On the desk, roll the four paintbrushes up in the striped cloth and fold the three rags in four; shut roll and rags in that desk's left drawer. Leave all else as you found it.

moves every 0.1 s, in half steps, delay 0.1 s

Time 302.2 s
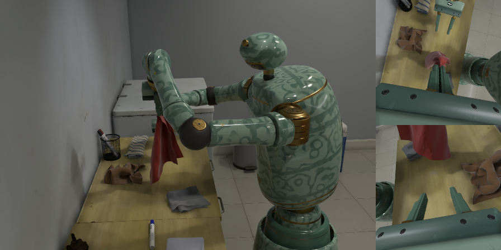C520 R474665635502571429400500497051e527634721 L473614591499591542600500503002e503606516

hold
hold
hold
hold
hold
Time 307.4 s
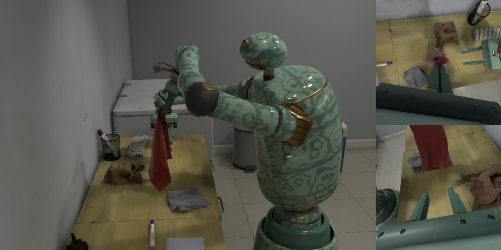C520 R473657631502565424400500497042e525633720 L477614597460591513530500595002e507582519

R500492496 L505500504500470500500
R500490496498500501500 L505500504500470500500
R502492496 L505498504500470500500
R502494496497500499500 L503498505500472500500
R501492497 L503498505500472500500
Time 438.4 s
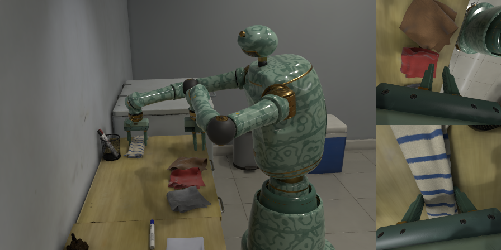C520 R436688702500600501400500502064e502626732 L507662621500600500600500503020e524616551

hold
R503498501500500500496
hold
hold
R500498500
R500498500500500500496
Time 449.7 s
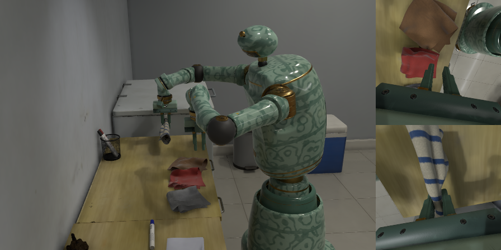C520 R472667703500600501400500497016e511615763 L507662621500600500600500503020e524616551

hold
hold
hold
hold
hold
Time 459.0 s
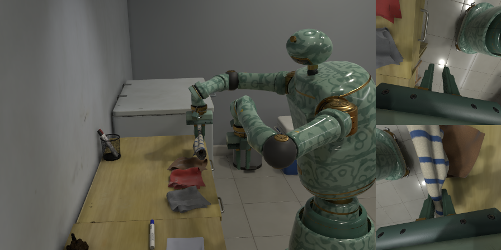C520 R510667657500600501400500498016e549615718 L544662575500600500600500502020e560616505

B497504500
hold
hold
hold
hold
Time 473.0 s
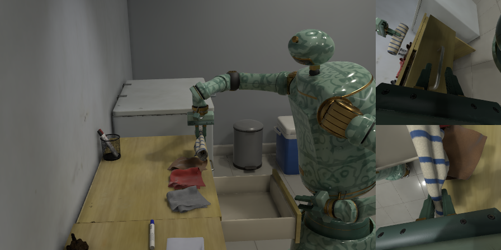C520 R511667655500600501400500498016e551615716 L601707592435524572535594502031e680647518

L498458473498494520500
L494454475500494519500
L491454475500494519500
L491454475498494520500
L491454475498496520500
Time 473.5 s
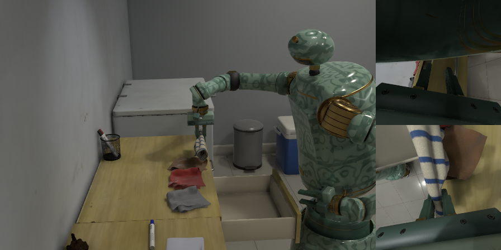C520 R511667655500600501400500498016e551615716 L600696584429513569520598501031e685639521

L491452475500496519500
L486454473500494519500
L477456474500494519500
L462458476
L449458478
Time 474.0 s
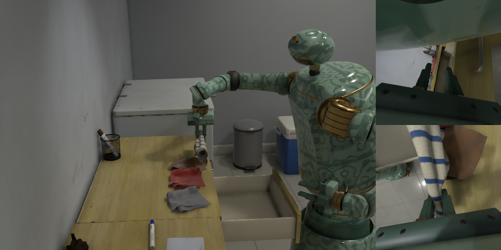C520 R511667655500600501400500498016e551615716 L596684577424501566502600500031e688634522

L438462480501500502500
L428466483
L422474487500494496500
L418482492499490491500
L416490498498488489500
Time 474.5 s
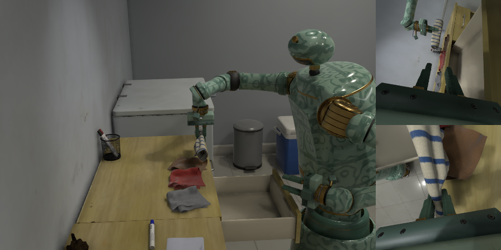C520 R511667655500600501400500498016e551615716 L578674572424501564501600500031e680641513

L414494501500488488500
L414496501500488488500
L416496500497488488500
L416496500497488488500
L414496501497488488500
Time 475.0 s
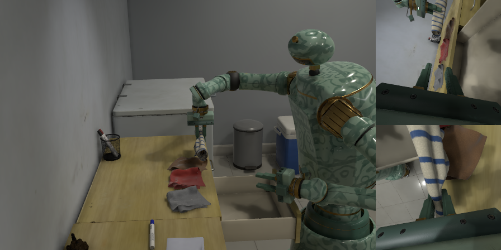C520 R511667655500600501400500498016e551615716 L554672571417509556511599501031e660654503

L416496500497490488500
L415496499498490489500e397528486
L420496500498488489500e407528498
L428496502497488488500e413522504
L440496502497488480500e417512502
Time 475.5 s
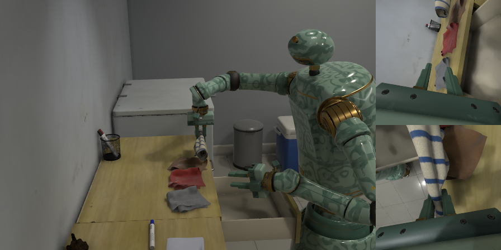C520 R511667655500600501400500498016e551615716 L531670571413517547520598502031e633663497

L451494500499488475500e419506503
L462492503499488472500
L472492503500488474500
L485494502499494484500
L496498500499498494500
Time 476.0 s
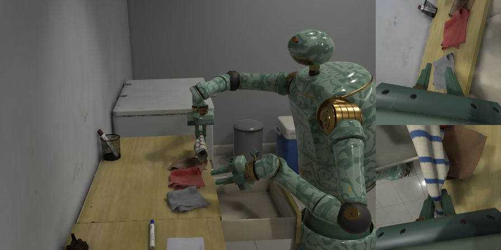C520 R511667655500600501400500498016e551615716 L518669572414536537540591505031e612666499

L502500499
hold
hold
hold
R518498484 L487496501500494488500
R537500468499500498500 L473492502501490476500
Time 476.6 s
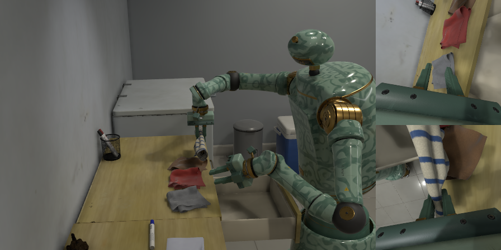C520 R511667655500600501400500498016e551615716 L517668572415538536543590505031e610666499

R544500461 L469492503501488471500
R545500463500500496500 L471492502499488472500
R547500462 L472490503499488472500
R544500461 L471490502499488472500
R542500462499500498500 L471490502499486472500
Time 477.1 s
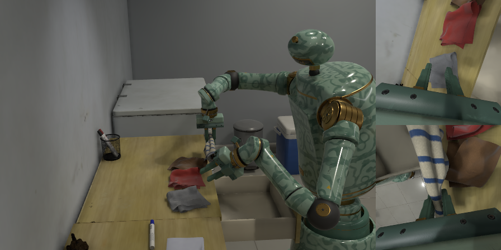C520 R522667646502600501400502498016e549613713 L509667572423558527563577512031e592666506

R544500461500500496500 L471490502499486472500
R543500464 L473492502500488474500
R543498464499498498500 L478492502500486474500e447480533
R544498461498498497500 L484492501502480477500
R544500461 L489494502505474481500
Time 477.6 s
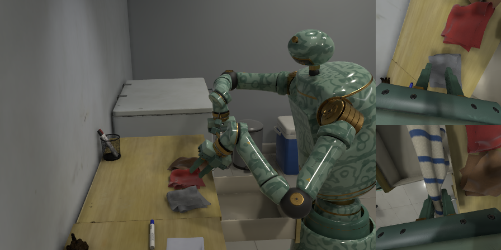C520 R534668636504600501400505498016e546612707 L501664573438576519578559521031e575661515

R541502463 L494498501506470482500
R539502464501500497500 L497498502507468484503
R536506466500500496500 L497500502507468484500
R532508468 L498500501507470484500
R529510470498500497500 L499498503507470484500e475482520
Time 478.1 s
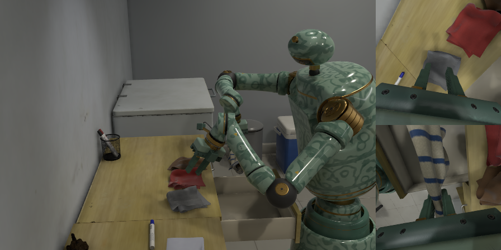C520 R545669626507600501400507497016e543611698 L499664573448585508577544546034e566657521

R526512470 L498498501506468482500
R524514471501500497500 L498500501506468482500
R524512471501500497500 L498498501507470484500
R525512473500500496500 L499498503507470484500
R525512473 L498498504506470482503
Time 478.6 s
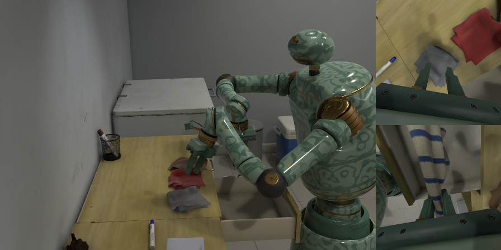C520 R552672618510599501401510497016e541613690 L498664574460592500566529569034e559650525

R525512473499500498500e497518472 L497498502506470482500
R524512471499500498500 L498498501508468483500
R524512471501500497500 L498498501508468483500
R526512470500500496500 L498498501507470484500
R527512472 L499498503507470484500
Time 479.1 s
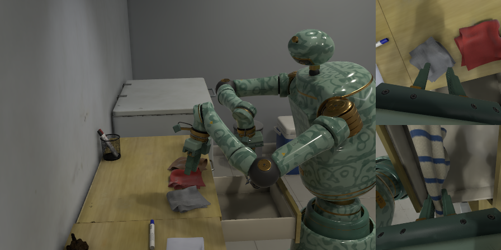C520 R559676610513599501401513498016e540617681 L497664575476597497546514588037e553640526

R525512473499500498500 L499498503507468484503
R524512471501500497500 L497498502507470484500
R524512471500500496500 L497498502506470482500
R525512473 L498498501506470482500
R524512474499500498500 L499496503507472484500
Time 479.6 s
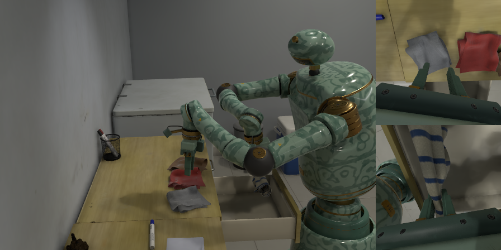C520 R565680602516599501401516497016e540620672 L497664575493600498520503598040e550633528

R516506483 L501498502505482492500
L500498500
L500498500500500500500
hold
R502500499
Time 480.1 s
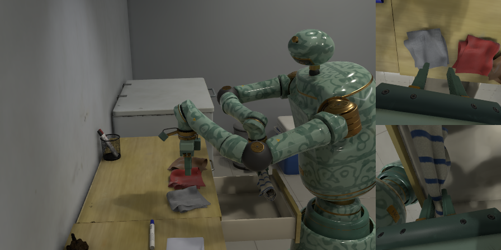C520 R569682599517598501402517497016e541621668 L496664575500600501506499600040e549630529

hold
hold
hold
R504512500500500496500
R507526500500500493500
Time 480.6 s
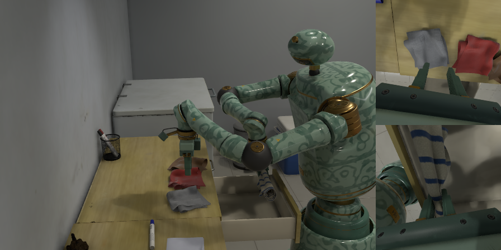C520 R569682599517598501402517497016e541621668 L496664575500600501506499600040e549630529

R509534499500500493500
R510534501500500493500
R510532501500500493500
R509532499499502491500e509538504
R509532499499500491500
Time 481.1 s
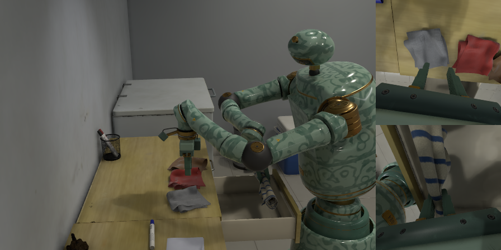C520 R571691598524597501403524497016e542629669 L496664575500600501507499600040e549630529

R509532499500500493500
R509532499500500493500
R507530500500500493500
R507528500500500493500
R507526500499500494500
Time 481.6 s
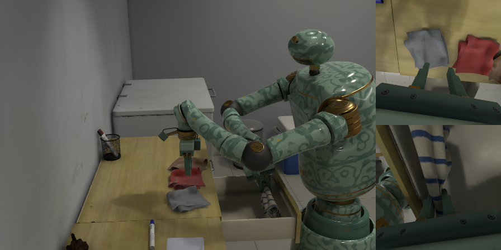C520 R573700598532595501405532498016e545638669 L496664575500600501506499600040e549630529

R504524500500500496500
R503524501500500496500
R504524500500500496500
R503524501500500496500
R503522498501500494500
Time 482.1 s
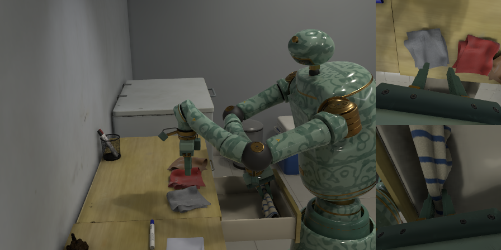C520 R574707598537593501407537498016e547644669 L496664575500600501507499600040e549630529

R502522499501500494500
R503514501
hold
hold
hold
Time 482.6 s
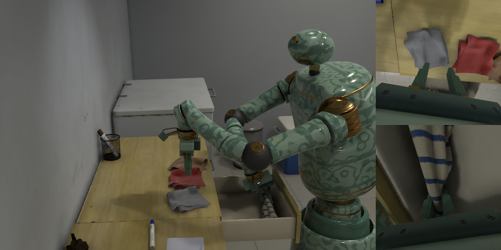C520 R574712598540591502409540498016e549647668 L496664575500600501507499600040e549630529

hold
R500500500
R500504500
R502506499
R502506499
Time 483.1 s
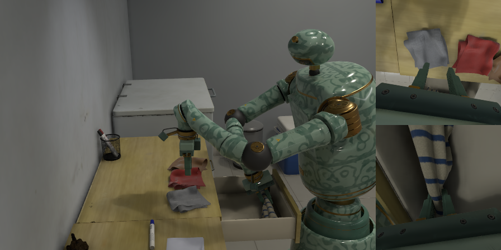C520 R574712598540591502409540498016e549647668 L496664575500600501507499600040e549630529

R501508502
R501508502
R500508500
R500498500
hold
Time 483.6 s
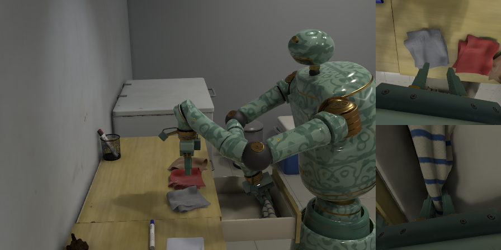C520 R574714598541591501409541498016e549648668 L496664575500600501507499600040e549630529

hold
hold
hold
hold
R501502502498500501510
R498506501499500503509
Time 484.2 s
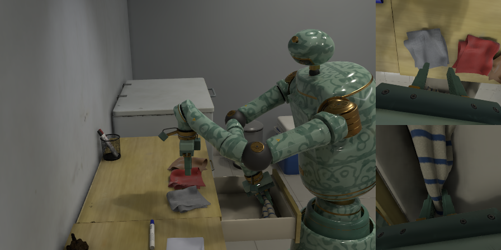C520 R574713598540591501409540498016e549648668 L496664575500600501507499600040e549630529

R497506502500500507500
R496500500499500510505
R496498500499500510500
R496500500501502509508
R496500498501500509500
